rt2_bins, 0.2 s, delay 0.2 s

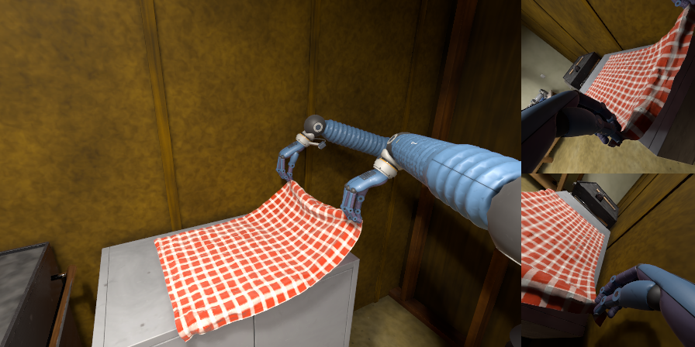R 657 -732 1059, 3 -2 -100, 99 16 3, 0, tips 15 33 144, 24 47 143, 7 48 143, -11 41 138. L 499 -388 1059, 3 1 -100, -100 -7 -3, 0, tips 14 -32 144, 24 -46 142, 6 -46 143, -10 -42 138. Camera 796 334 1455, -2 -94 -33, -100 2 -1

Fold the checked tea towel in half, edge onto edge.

0 118 124 164 126 123 126 255 128 128 128 128 128 128 128 128 128 128 128 128 119 123 164 127 121 120 254 128 128 128 128 128 128 128 128 128 128 128 128
